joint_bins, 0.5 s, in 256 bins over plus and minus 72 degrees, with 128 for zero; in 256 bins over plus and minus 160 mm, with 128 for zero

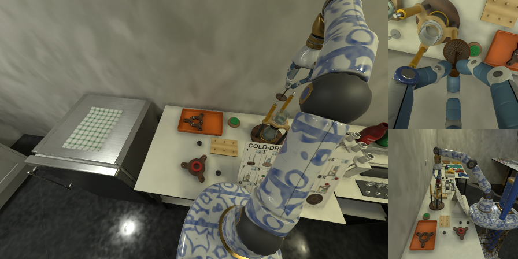R joints 19 31 3 52 -2 97 -89, 558 -155 414, 0 0 -100, 30 95 0, 7, tips 0 -10 146, 11 6 146, -10 6 146. Torso joints 579. Base. Head 8 53. Camera 13 161 775, 59 8 -80, 14 -99 0

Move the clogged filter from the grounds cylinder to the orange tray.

112 118 132 163 127 103 149 21 128 127 129 128 128 128 128 128 129 128 128 128 128 128 128
